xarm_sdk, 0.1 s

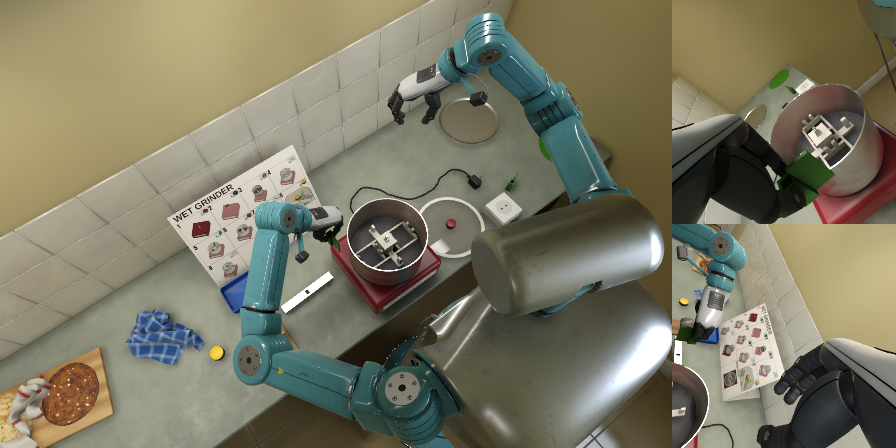R 469 -127 565, 0 0 -100, 70 71 0, 36, tips 15 22 124, 21 73 126, 4 72 126. L 451 127 328, -1 -1 -100, -1 100 -1, 4, tips 15 -33 124, 16 -59 125, 7 -44 63. Base. Camera 41 322 1289, 40 -21 -89, -58 -82 -7
right.set_servo_cartesian([468.9, -127.4, 565.0, -179.8, 0.1, 135.4])
right.set_gripper_position(316)
right.move_thumb(14.8, 21.8, 124.0)
right.move_index(21.1, 72.7, 125.6)
right.move_middle(4.2, 72.2, 125.6)
left.set_servo_cartesian([450.9, 127.5, 328.2, -179.6, -0.7, -179.3])
left.set_gripper_position(35)
left.move_thumb(15.3, -32.9, 124.3)
left.move_index(15.6, -59.4, 125.3)
left.move_middle(6.6, -44.4, 63.2)
base.move(0.0, 0.0, 0.0)

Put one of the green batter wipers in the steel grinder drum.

right.set_servo_cartesian([469.0, -127.4, 565.4, -179.9, 0.1, 135.4])
right.set_gripper_position(317)
right.move_thumb(14.9, 21.7, 124.0)
right.move_index(21.2, 72.7, 125.6)
right.move_middle(4.1, 72.4, 125.6)
left.set_servo_cartesian([425.1, 93.7, 327.5, -179.6, -0.7, -179.4])
left.set_gripper_position(0)
left.move_thumb(16.8, -48.7, 119.2)
left.move_index(17.8, -44.3, 120.0)
left.move_middle(6.5, -44.4, 63.0)
base.move(-0.1, -0.1, 0.0)
